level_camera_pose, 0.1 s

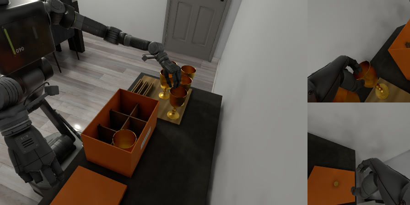R -219 491 254, 0 100 0, 71 0 -71, 52, tips 15 14 124, 24 80 125, 6 80 125, -10 40 66, -22 39 60. L 163 627 839, 28 90 -34, -57 44 69, 23, tips 15 -28 125, 24 -66 125, 7 -66 126, -9 -41 66, -21 -39 59. Base. Camera 826, 6 67 74, 100 -9 0
R445623314500600500571500429052t500500500i500500500m500500500r500500500l500500500 L541657460528590466443544569023t500500500i500500500m500500500r500500500l500500500 B500500500

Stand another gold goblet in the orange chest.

Ri500499500r500501500l501500500 L541662460527590466442543569013t500494500i500505500m500506500
